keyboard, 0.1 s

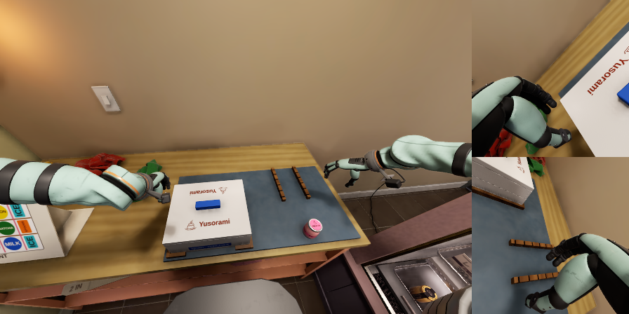R 364 444 351, 0 100 0, -78 0 63, 55, tips 13 5 104, 18 73 105, 3 74 105. L -224 430 283, 1 100 3, 10 2 -99, 36, tips 13 -15 105, 18 -64 105, 3 -63 105. Base. Camera 646, 0 69 72, 100 -1 0

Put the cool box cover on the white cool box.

R> x1 L> a7 x1
